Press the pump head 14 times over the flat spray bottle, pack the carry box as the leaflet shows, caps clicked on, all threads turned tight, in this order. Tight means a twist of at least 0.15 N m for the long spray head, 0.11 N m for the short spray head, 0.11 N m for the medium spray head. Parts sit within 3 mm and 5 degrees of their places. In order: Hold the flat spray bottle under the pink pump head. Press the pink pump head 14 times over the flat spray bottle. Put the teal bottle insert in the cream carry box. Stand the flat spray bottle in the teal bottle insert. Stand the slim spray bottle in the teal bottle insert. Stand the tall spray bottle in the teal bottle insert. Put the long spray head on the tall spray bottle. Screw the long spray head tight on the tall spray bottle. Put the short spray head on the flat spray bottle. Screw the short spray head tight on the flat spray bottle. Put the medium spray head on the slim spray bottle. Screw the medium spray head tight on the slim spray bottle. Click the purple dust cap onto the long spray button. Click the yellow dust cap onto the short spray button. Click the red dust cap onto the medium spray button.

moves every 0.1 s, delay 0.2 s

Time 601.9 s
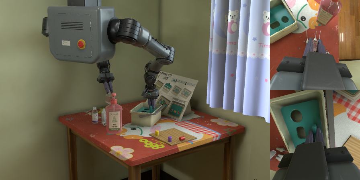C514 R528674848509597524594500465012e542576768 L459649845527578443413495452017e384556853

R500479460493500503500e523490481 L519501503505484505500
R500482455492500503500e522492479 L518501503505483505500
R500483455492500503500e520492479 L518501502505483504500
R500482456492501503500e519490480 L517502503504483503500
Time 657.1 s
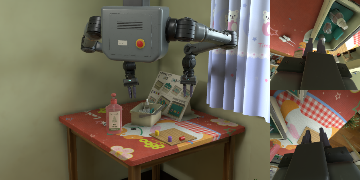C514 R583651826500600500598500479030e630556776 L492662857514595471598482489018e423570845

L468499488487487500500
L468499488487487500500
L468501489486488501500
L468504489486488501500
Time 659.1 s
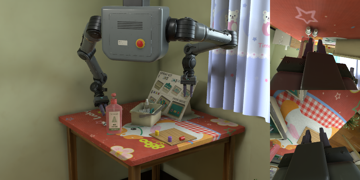C514 R583651826500600500598500479030e630556776 L452687843535567435588500547018e423581839

L503510495
L504519491
L505520490
L504516493
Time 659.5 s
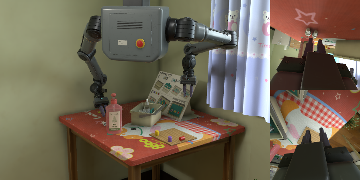C514 R583651826500600500598500479030e630556776 L452691841536567435588500548018e425584838

L502513495
L502511495
L502507496
hold
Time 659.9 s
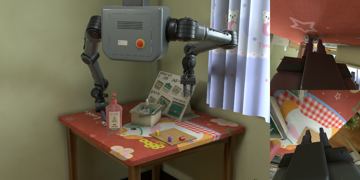C514 R583651826500600500598500479030e630556776 L454697838536567435588500548018e430589836

hold
L499500501500500501483
hold
hold
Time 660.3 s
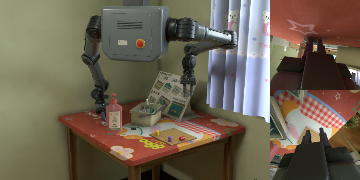C514 R583651826500600500598500479030e630556776 L454697837536567435588500548018e430589836

hold
hold
hold
hold
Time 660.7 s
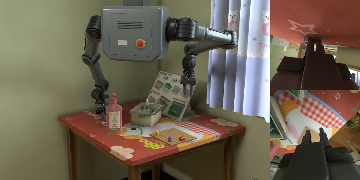C514 R583651826500600500598500479030e630556776 L454697837535567435588500548012e430589836

hold
L503499502
L507498504
L509499504
L508500503
L507501504
L506502504500500499522
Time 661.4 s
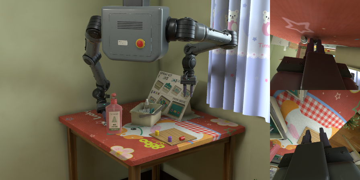C514 R583651826500600500598500479030e630556776 L457697839535567435588501548012e433589837

L505501502
hold
hold
hold
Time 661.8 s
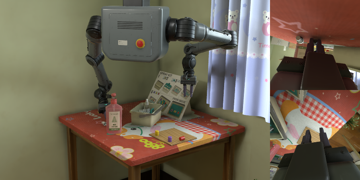C514 R583651826500600500598500479030e630556776 L459697840536567435588500548012e436590837

hold
L500500499
L502499494
L505497489
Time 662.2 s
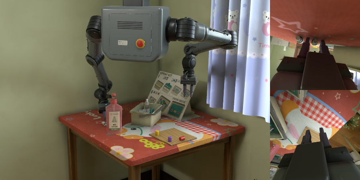C514 R583651826500600500598500479030e630556776 L459697840536567435588500548034e436590837

L505496488
L505496491
L504497494
L503498497
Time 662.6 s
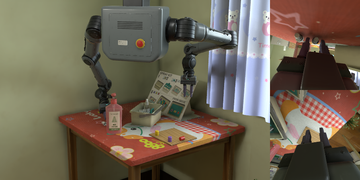C514 R583651826500600500598500479030e630556776 L461696836536567435588500548034e428589836

L501499498
hold
hold
hold
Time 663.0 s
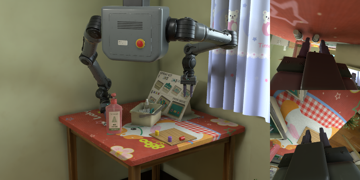C514 R583651826500600500598500479030e630556776 L462695834536567435588500548034e426588835

hold
L501504499
L501508499500500501466
L501506499
hold
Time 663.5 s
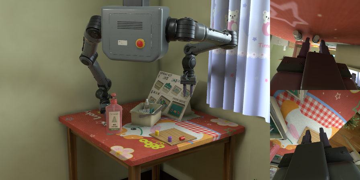C514 R583651826500600500598500479030e630556776 L462697834535567435588500548034e428589835

hold
hold
hold
hold
